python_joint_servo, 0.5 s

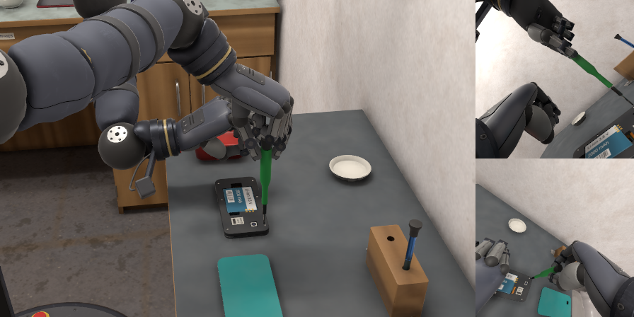R joints 47 44 -79 115 16 -75 72, 493 -151 1023, 4 -7 -100, 100 5 4, 1, tips 14 38 124, 15 62 125, 7 45 62, -10 43 56, -21 40 52. L joints 21 -2 -84 60 -76 -89 106, 490 -36 961, 83 26 -49, -51 2 -86, 0, tips 21 -44 81, 17 -48 124, 6 -44 74, -10 -40 66, -23 -38 60. Torso joints 921. Base. Camera 509 -868 1489, -6 83 -56, 100 7 -1
right.servo_j([0.823, 0.765, -1.378, 2.001, 0.271, -1.303, 1.265])
right.gripper.move(0.001)
right.move_thumb(0.014, 0.038, 0.124)
right.move_index(0.015, 0.062, 0.125)
right.move_middle(0.007, 0.045, 0.062)
right.move_ring(-0.010, 0.043, 0.056)
right.move_little(-0.021, 0.040, 0.052)
left.servo_j([0.360, -0.037, -1.465, 1.042, -1.328, -1.546, 1.852])
left.gripper.move(0.000)
left.move_thumb(0.021, -0.044, 0.081)
left.move_index(0.017, -0.048, 0.124)
left.move_middle(0.006, -0.044, 0.074)
left.move_ring(-0.010, -0.040, 0.066)
left.move_little(-0.023, -0.038, 0.060)
torso.move(0.921)
base.move(0.000, 0.000, 0.000)

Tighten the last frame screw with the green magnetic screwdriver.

right.servo_j([1.124, 0.939, -1.671, 1.877, 0.903, -0.567, 0.287])
right.gripper.move(0.000)
right.move_thumb(0.017, 0.056, 0.117)
right.move_index(0.018, 0.043, 0.118)
right.move_middle(0.007, 0.044, 0.063)
right.move_ring(-0.010, 0.042, 0.057)
right.move_little(-0.020, 0.040, 0.053)
left.move_index(0.017, -0.048, 0.125)
left.move_middle(0.006, -0.044, 0.075)
